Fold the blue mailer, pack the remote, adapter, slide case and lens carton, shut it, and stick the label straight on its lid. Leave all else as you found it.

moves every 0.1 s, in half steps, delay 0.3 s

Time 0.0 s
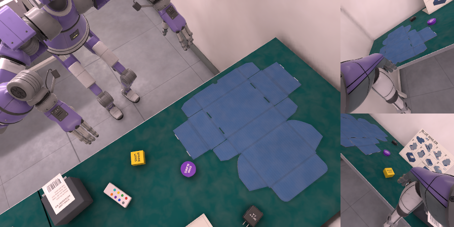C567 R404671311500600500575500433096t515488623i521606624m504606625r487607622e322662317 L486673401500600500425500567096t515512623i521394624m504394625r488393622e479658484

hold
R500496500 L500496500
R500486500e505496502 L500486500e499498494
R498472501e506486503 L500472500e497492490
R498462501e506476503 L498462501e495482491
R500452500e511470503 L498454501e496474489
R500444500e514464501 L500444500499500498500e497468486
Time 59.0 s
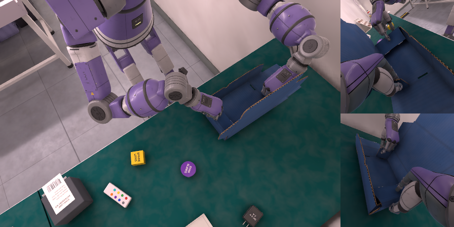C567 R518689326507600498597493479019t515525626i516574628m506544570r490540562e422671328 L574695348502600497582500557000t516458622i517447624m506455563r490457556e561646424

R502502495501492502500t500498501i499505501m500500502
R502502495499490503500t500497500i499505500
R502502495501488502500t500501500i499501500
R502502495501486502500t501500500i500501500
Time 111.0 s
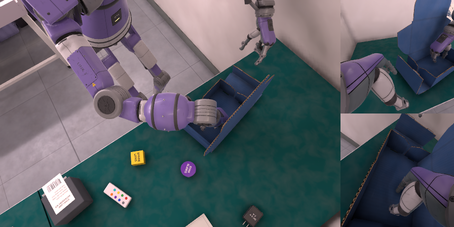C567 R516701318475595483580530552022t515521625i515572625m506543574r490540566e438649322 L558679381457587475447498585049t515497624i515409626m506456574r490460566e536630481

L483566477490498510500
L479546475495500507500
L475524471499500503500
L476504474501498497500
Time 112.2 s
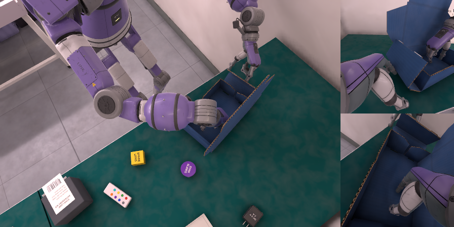C567 R516701318475595483580530552022t515521625i515572626m506543574r490540566e438649322 L548696370451579463442502581049t515497624i515410626m506456574r490460566e534642475

L503490464506484483500
L507482455518488483500i501498500
L501480456523490485500
L489480463524490486500
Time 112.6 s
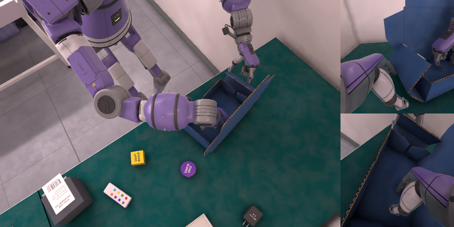C567 R516701318475595483580530552022t515521625i515573625m506543574r490540566e438649322 L548695364469584456433514573049t515497624i515410626m506456574r490460566e534641476

L480484468523490485500i501499499
L477490471522494481500
L485494481514498488500
Ri498526500 L495498491507500496500
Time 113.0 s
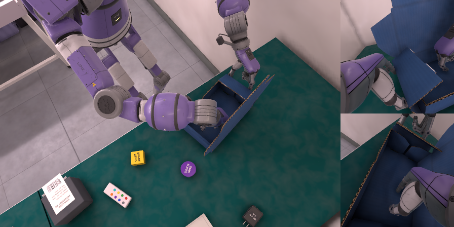C567 R516701318475595483580530552022t515521625i515573625m506543574r490540566e438649322 L547691356482593468428510569049t515497624i515409626m506456574r490460566e535645466

hold
Ri498525500
L502502499499500498500i500499501
Ri497525499 L500500500490496485500t501501500i500500501
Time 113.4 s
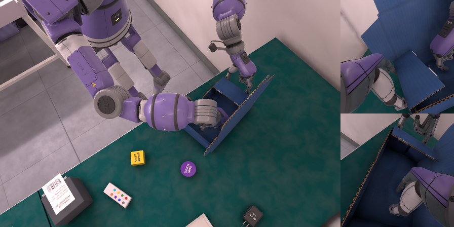C567 R516701318475595483580530552022t515521625i515572625m506543574r490540566e438649322 L545689354490597476428509568050t514497624i515409625m506456574r490460566e536646458

L495494503478492469500
L489490504472500458500
L485488502473512456500t502500500
L483492498480528461500e488506536
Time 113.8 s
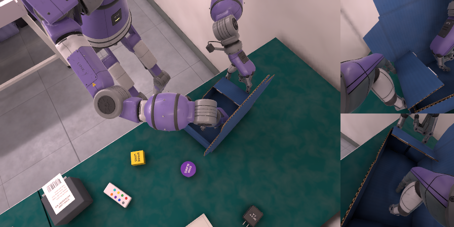C567 R516701318475595483580530552022t515521625i515572625m506543574r490540566e438649322 L545689354498596471427519566050t514497624i515408626m506456575r490460566e535647459

L484496495490540469500i500501500e503484530
L486500492498546480500t503500500e513470520
L488504491508544489500e523458503
L493506488519534496500t503500500
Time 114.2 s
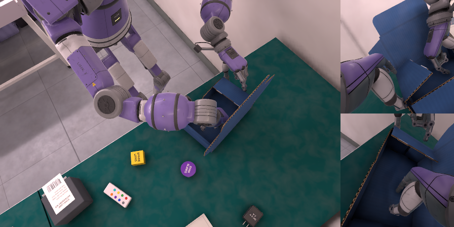C567 R516701318475595483580530552022t515521625i515572625m506543574r490540566e438649322 L542686353520586454448550569050t514497624i515409626m506456575r490460566e531652467

L499510487528520505500
L504510486533508509500t503500500
L505512488535500510500
L506514490535498510500
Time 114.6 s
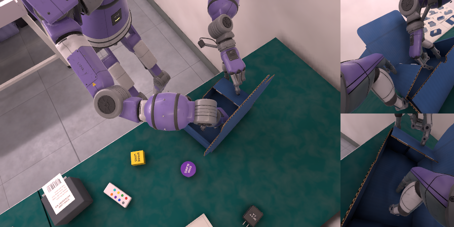C567 R516701318475595483580530552022t515521625i515572625m506543574r490540566e438649322 L540686352515588454472548583049t514497624i515410626m506456575r490460566e535643468

L506512490531496510500
L505510493528492510500i499499500
L507510496523490508500
L508508498515486506500
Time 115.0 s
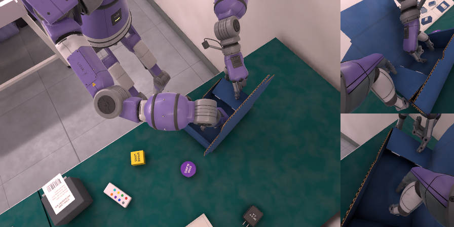C567 R516701318475595483580530552022t515521625i515572625m506543574r490540566e438649323 L540689350506598480472521594050t516497624i515410626m506456575r490460566e541634457

L508506498509484504500
L508504498t501499501
L505504497502496499500
Li499501499
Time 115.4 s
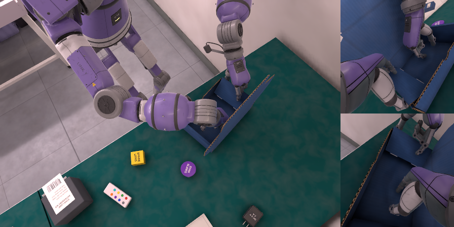C567 R516701318475595483580530552022t515521625i515572625m506543574r490540566e438649322 L540690350502600494463506593051t515498624i515409626m506456575r490460566e542631450

hold
L504504500501500502500
L505502504504510503500t502497500
L507500508508520502500t501499500i499505501e506478503
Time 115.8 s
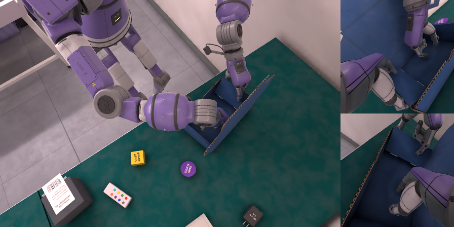C567 R516701318475595483580530552022t515521625i515572625m506543574r490540566e438649322 L541690350502600495461505592051t515498625i515408625m506456575r490460566e542632449

L503500510505518502500t500497500i500506501e506480506
L500500512503510501500i500507501
L500502509501506502500t500487500i501518500m500500498r500500498
L505504502501508502500t500479499i501526499m500500497r500500497
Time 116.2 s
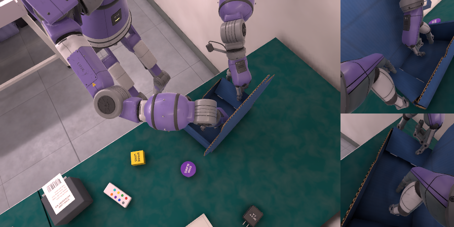C567 R516701318475595483580530552022t515521625i515572625m506543574r490540566e438649322 L541690351501600498470502595050t516496625i515407625m506456575r490460566e542630449

L508504498501512502500t501471496i502535495m500500497r500500497
L506506499502512499500t502470492i503537491m500500497r500500497
Ri497524500 L507508501502514499500t499510500i498496500m500500503r500500503
L508508502503514501500t501515502i498492501
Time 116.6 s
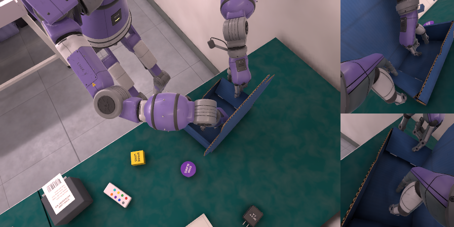C567 R516701318475595483580530552022t515521625i515573625m506543574r490540566e438649322 L541689352500600498477502597027t516480624i516420626m506456572r490460564e543628450

L510508501503516501500t501517502i497489501m500500503
L510504497500518500500t500502501i498498500
L509502495500522500500t501489499i500509499m500500499r500500499
L507502496500526500500i501511499m500500498r500500498
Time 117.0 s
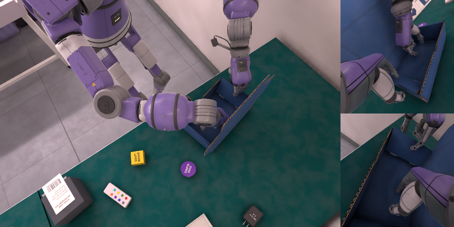C567 R516701318475595483580530552022t515521625i515572626m506543574r490540566e438649322 L541690352500600498488502599027t515482624i516424625m506456574r490460566e543627450

L505504497500530500500m500500497r500500497
L506504499500534500500i500507499
L507504496501536502500m500500498
Ri498525499 L508504493501530502500
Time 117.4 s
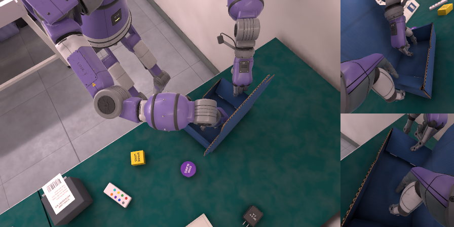C567 R516701318475595483580530552022t515521625i515572626m506543574r490540566e438649322 L542690351500600498506502600019t516475624i516426625m506456573r490460565e543627449

L507506492498508501500t499497500i500506499r500499499
L506510490496484500500e501496502
L506516490498476501500i500505500e502492499
L509520491504482500500t500499500i500503500
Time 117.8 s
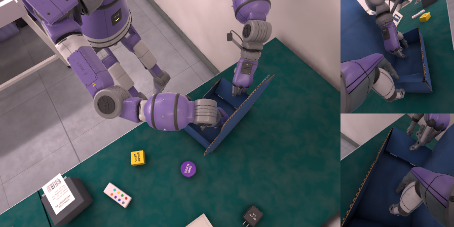C567 R516701318475595483580530552022t515521625i515572626m506543574r490540566e438649322 L543690350499600497528503596015t516473623i515430625m506456570r490460563e543628446

Ri497525498 L504520495510516497500r500500501
L497514499514556492500
L492514502516576491500
L490512503517580493500t500497499i500506499
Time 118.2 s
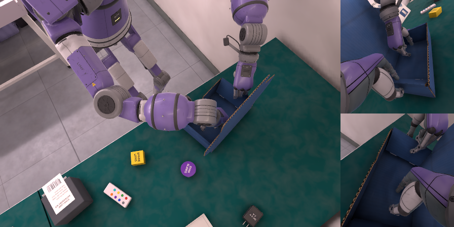C567 R516701318475595483580530552022t515521625i515572626m506543574r490540566e438649322 L543692349500600498518502598011t515471623i516432625m506456570r490459562e543627445

L492518502520556491500
L496522500523524483500
L500522500520506482500
Ri497524500 L503522501512500489500
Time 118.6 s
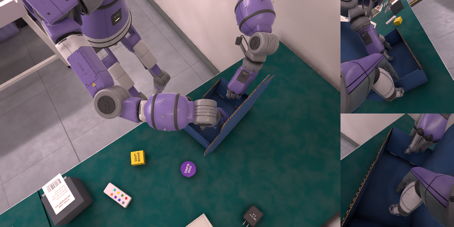C567 R516701318475595483580530552022t515521625i515573624m506543574r490540566e438649322 L542694349506600506561492579011t515470623i515432625m506456570r490459563e540630433

L505518502508498493500t501496500
hold
Ri498523501 L506510503
L507510505
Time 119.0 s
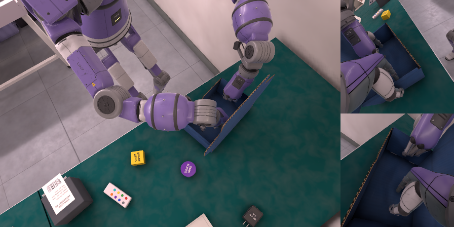C567 R516701318475595483580530552022t515521625i515573624m506543574r490540566e438649323 L541697349517597517567476570010t515470623i515434624m506456570r490459563e539628426

Ri498522500 Li501504500
L507512505t500497499
hold
hold
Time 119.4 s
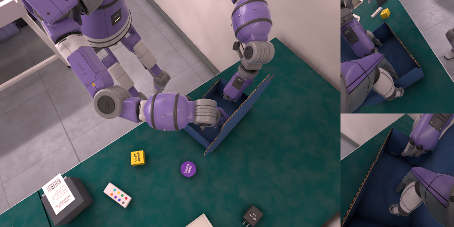C567 R516701318475595483580530552022t515521625i515572626m506543574r490540566e438649322 L541697350518597518567475570009t515469624i515434624m506456570r490459563e538628425

L506516503501500502500e499500503
Ri497523500 L507522505499500503500
L507522505498498501500
L507520505499498503500t501497499i501506499r500500499
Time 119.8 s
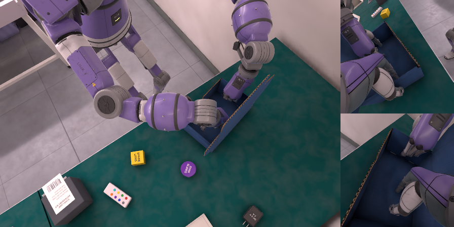C567 R516701318475595483580530552022t515521625i515572625m506543574r490540566e438649322 L541697350518597518567475570009t515468623i515433625m506456570r490459563e539628426

Lt501495499i501507499
Lt501493498
Lt501492498i501507498m500500499
Ri498523499 Lt501490498i501508498r500501499
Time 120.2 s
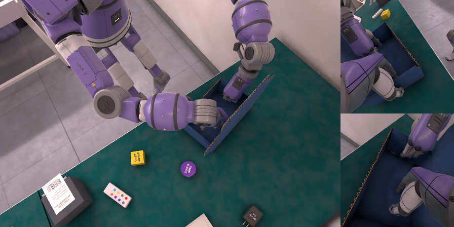C567 R516701318475595483580530552022t515521625i515573626m506543574r490540566e438649322 L541699349516597516568478570010t515470623i516435625m506456569r490458562e539629426

L510514506t501490497i501509498
Lt501488497i501510498r500500499
L511508508500498500500t501487496i501510497
L511500508t502486496i502511497m500500499
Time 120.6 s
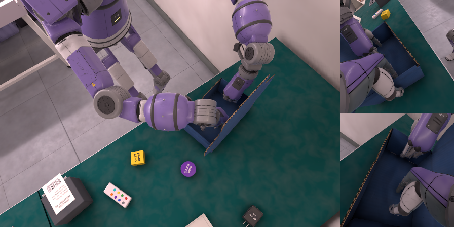C567 R516701318475595483580530552022t515521625i515573625m506543574r490540566e438649322 L541699349516597516568477570009t515469623i516436624m506456569r490458561e538629426

L511498508t502486495i502512496r500501499
L510498506499498503500t502483494i502516495m500501498r500501498
L509488504491498509500t502482494i502518495m500501498r500500498
L509476504482498517500t502481493i503518494m500500497r500500498
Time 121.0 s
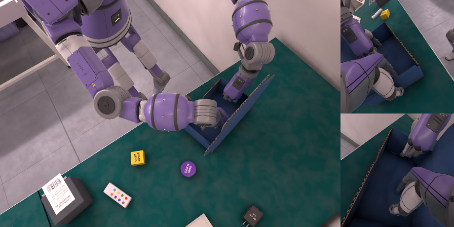C567 R516701318475595483580530552022t515521625i515573625m506543574r490540566e438649322 L542698350516597516568477570008t515468623i516436624m506455569r490458561e539629426

Ri497519500 L510472506474498524500t502480493r500500498
L510476506470498528500t502484495i502510497m500500497r500499498
Ri497517500 L512490505471498530500t501489497i500503499m500500498r500499497
L511502503473496529500t501492498i499499501
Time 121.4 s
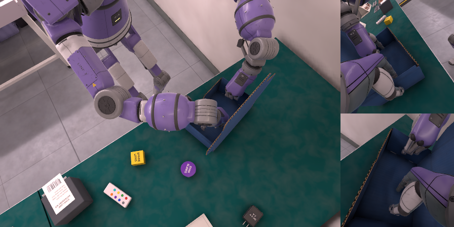C567 R516700318476596483580530552024t515521625i515576625m506543574r490540566e438649322 L542696351508599508569489571007t516469624i516440624m506455567r490458559e539630429

Ri498515500 L507516501478498522500t500496499i499498501m500501498
L505526502486498512500t500497499i499498500m500502500r500501501
Ri499514501 L505530502493498508500t500497499i500499500m500503502r500501502
Ri499513501 L505530502496498509500t499498500m500503505r500501503
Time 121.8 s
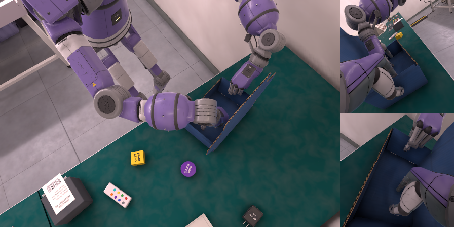C567 R516700318476596483580530552024t515521625i514576625m506543574r490540566e438649323 L542694351488598487568517571009t516469624i516438625m506453564r490457556e539636436

Ri499512501 L506530503496500509500t499495499i501503499r500501503e495512496
Ri499511500 L506530503498500508500t499489498i501509498
L505520502504498500500t501477493i503519494
Ri500510500 L504508503512498493500t503465486i505530487m500502503r500500499
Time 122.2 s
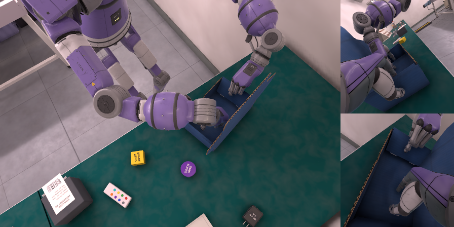C567 R516700318476596483580529552024t515521625i514576626m506543574r490540566e438649323 L542694351483596480567526569013t516473624i515435625m506454562r490458559e538639438

L503504501512500493500t503464484i505530485m500502501r500499498
Ri500510501 L504504500509500495500t503463483i505529485m500502500r500499497
Ri499510501 Lm500502499
Ri499509501 L503502501r500499498
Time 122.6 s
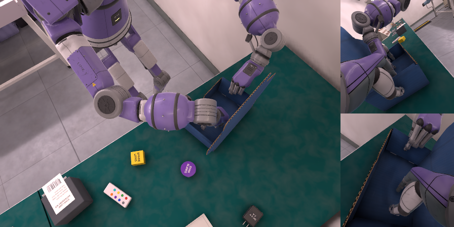C567 R516700318476596484580529552023t515521625i515575626m506543574r490540566e438649322 L543694351486598484568522570006t516469624i517442624m506453564r490458559e539638438

Lt504464482
Ri499508500 Li505529484m500501500
hold
Ri499508500
Ri499507501
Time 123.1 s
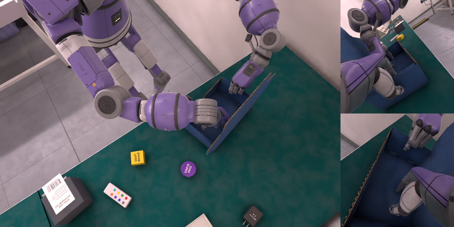C567 R517700318476596484580529552023t515521625i515574626m506543574r490540566e438649322 L543694351488598486568519570004t516467624i517442624m506454563r490457556e539636437

hold
R493518495t500502500i499505501 L502502499501498502500
R493500495t500506500i500497501 L503504501503498498500
R494474497i500495500 L504506503506496494500
R497442499499498503500t500505500i501492500 L504508503507496496500
R500418504503498496500t500505500i500491499
R500432516506494483500t500505500
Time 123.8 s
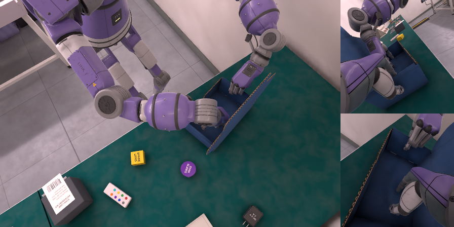C567 R516700318475595483580530552022t515523625i514576626m506543574r490540566e438649322 L543694351488598487568518571004t516467624i517442624m506454562r490457556e539636437

R502452529513488470500t500504500i500494500 L500506500
R501470538517482461500t500505500i501495500
R501476543519480455500t500505500i501495500
R501480543520480454500t499505500i500494500
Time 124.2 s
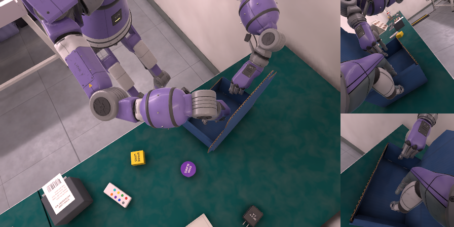C567 R516687319478596484580527553011t515529625i515567626m506543574r490540566e436646319 L543694351491599489567514572003t516466624i517442624m507454562r490457556e540635438

R503482542520480454500t499505500i500495500e450538509
R504482544519482453500t500505500i501494500
R503482542519482453500t500506500i501494500
R504484544520482454500t500504500
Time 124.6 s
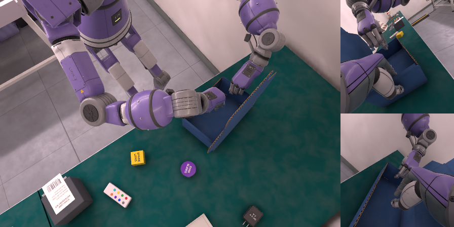C567 R517680328509599495576496565002t515535625i516560626m506543574r490540566e425654319 L543694351491599489567514572003t516466624i517443624m507454562r490457556e540635438

R511488544518482458500t501510497i501491497m500500499r500500499
R527500553513486470500t502522491i503479491m500500497r500500497
R546514562509492483500t502519492i503482492
R555524561503498494500t501509497i501491497m500500497r500500497
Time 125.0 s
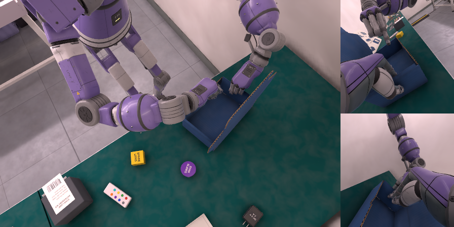C567 R519675339546587516555458572000t515541625i517554626m506543574r490540566e416662323 L543694351491599489567514572003t516466624i517443624m507454562r490457556e540635438

R551528554t501503499i499496499m500500497r500500497
R537528537m500500497r500500497
R522530522t500503498i500496498m500500497r500501498
R509522511t500503498m500500499
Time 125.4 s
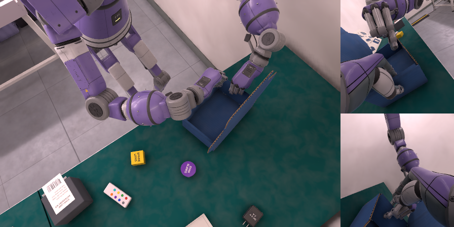C567 R528676352557578525543446572000t515544624i518552626m506543571r490540563e422668331 L543694351491599489567514572003t516466624i517443624m507454562r490457556e540635438

Rr500501501 Lt505465483i505528485
Rt500502499i500501500m500500502r500500502
R502500499t501503499m500500503r500499503
Rm500500504r500499503
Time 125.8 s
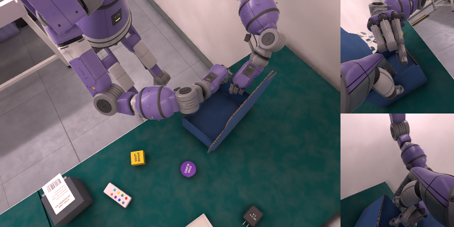C567 R533682358557578524543446572000t514540624i517551625m506543568r490541560e426670336 L543694351491599489567514572003t516466624i517443624m507454562r490457556e540635438

Ri500501500
Rr500500502
hold
hold
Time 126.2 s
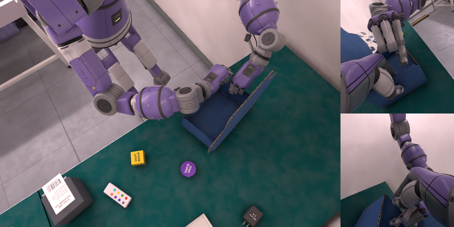C567 R533682358557578524543446572000t514539624i517550625m506543571r490540563e426670336 L543694351491599489567514572003t516466624i516443624m507454562r490457556e540635438

hold
hold
hold
Ri500502500
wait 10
Rt500503498
hold
Rt500504498i500501500
Rt501506498i501500499m500500499r500500498
R503502501m500500498r500500497 Lt505471487i504521490
R506506503502498499500m500500497 Lt504478492i502514495r500500499
R506510503r500501498 Lt504481493i502512496
R503514501m500500498 Lt504483494i502510497
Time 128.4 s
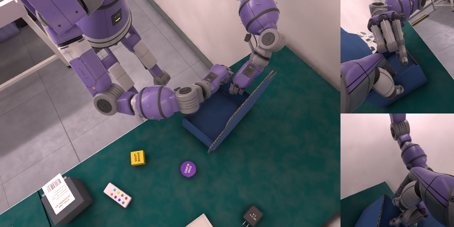C567 R533682358557578524543446572000t514539624i518550625m506543572r490540564e426670336 L543694351491599489567514572003t516466624i516443624m507454562r490457556e540635438

R499518498t500505499 Lt504484495i502509497
R499516498 Lt503485495i501509497
R498518497t500506499i500501500 Lt503486495i500508497
R495520496t500504499i500501500
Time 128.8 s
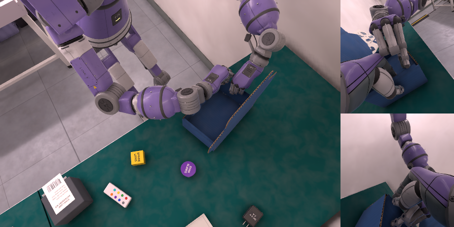C567 R534684359558578525542445572000t514539624i519550625m506543569r490541561e427671337 L543694351491599489568514572004t517467624i516442624m507454562r490457555e540635438

R494524494m500500501 Lt503487496i501507498
R494524494r500499501
R495526496t500504499i500498499r500499500 Li501506498
R498526497t501508497i501491496m500500499
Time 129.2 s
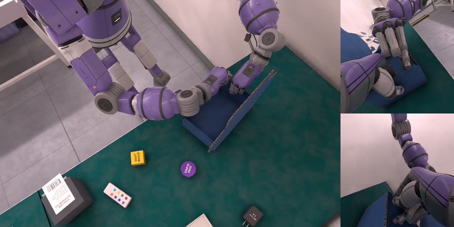C567 R533685358558577526542444572000t514540624i518551626m506543568r490542561e426671337 L543694351491599489567514573004t517467624i516442624m507455562r490457555e540635438

R498526497t502512495i503486494m500500498r500501498
Rt502511496i503485494m501500497r500500497
Rt501501500i500493498m501500497r500501497
Rt500499501i498495498m500501498
